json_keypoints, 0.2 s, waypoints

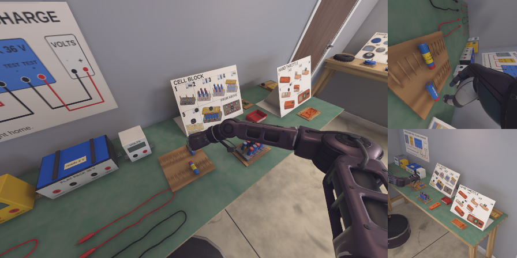R 483 79 76, 48 39 -79, -64 77 0, 12, tips 13 22 104, 12 57 106, 5 36 62, -8 34 55, -18 32 50. Base. Camera 132 12 527, 70 12 -70, 17 -99 0
{"arm": {"points": [425.7, 31.6, 170.2, 493.1, 66.4, 75.8, 472.5, 91.1, 75.7], "thumb": [12.6, 21.8, 104.4], "index": [12.3, 56.9, 105.8], "middle": [5.3, 36.3, 62.1], "ring": [-8.1, 33.8, 55.2], "little": [-18.3, 32.5, 50.0]}, "base": [0.0, 0.0, 0.000]}

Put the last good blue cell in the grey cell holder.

{"arm": {"points": [425.4, 31.1, 164.7, 492.9, 66.0, 70.4, 472.2, 90.8, 70.3], "thumb": [12.7, 21.2, 104.4], "index": [12.1, 56.7, 105.7], "middle": [5.4, 36.3, 62.7], "ring": [-7.9, 33.7, 55.0], "little": [-18.2, 32.4, 50.0]}, "base": [0.1, 0.1, 0.000]}
